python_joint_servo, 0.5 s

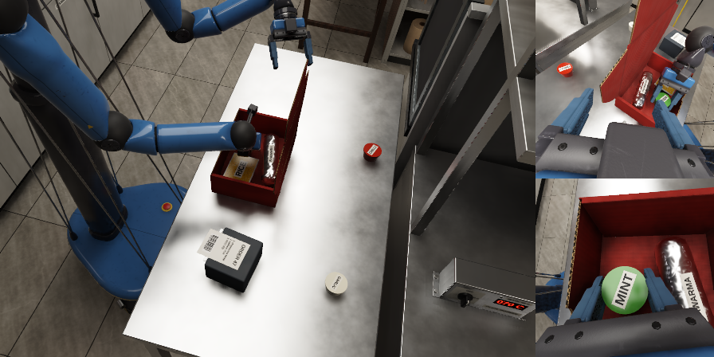R joints -24 14 73 35 -81 100, 458 89 43, -11 56 -82, 98 19 0, 58. L joints 29 15 100 58 -104 -70, 546 262 249, 38 -72 -58, -89 -47 -1, 93. Torso joints 815. Base. Camera 696 -756 1067, -11 58 -81, 96 26 6
right.servo_j([-0.417, 0.247, 1.281, 0.604, -1.407, 1.737])
right.gripper.move(0.058)
left.servo_j([0.500, 0.259, 1.744, 1.005, -1.823, -1.224])
left.gripper.move(0.093)
torso.move(0.815)
base.move(0.000, 0.000, 0.000)

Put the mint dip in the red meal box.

right.servo_j([-0.418, 0.256, 1.209, 0.609, -1.351, 1.700])
right.gripper.move(0.055)
